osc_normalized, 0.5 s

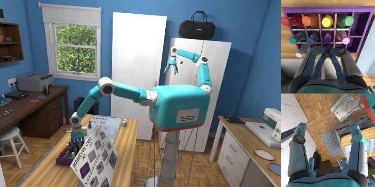R 394 -141 523, 0 0 -100, 0 100 0, 126, tips 0 -73 123, 72 0 123, 0 72 123, -72 0 123. L 33 758 81, -1 1 -100, 94 33 -1, 10, tips 0 11 124, 12 0 123, 0 -13 124, -12 0 123. Base. Camera -978 747 824, 87 -37 -33, -36 -93 8

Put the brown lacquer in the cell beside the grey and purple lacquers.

[0.000, 0.000, 0.000, 0.000, 0.000, 0.000, -1.00, 0.000, 0.000, 0.000, 0.000, 0.000, 0.000, 0.000, 0.000, 0.000, 0.000, 0.000, 0.000, 0.003, -0.004, 0.067, 0.000, 0.000, 0.000, 0.63, 0.000, 0.133, 0.039, 0.148, 0.000, 0.053, 0.006, -0.164, 0.065, -0.160, 0.000, 0.059, 0.000, 0.000, 0.000]
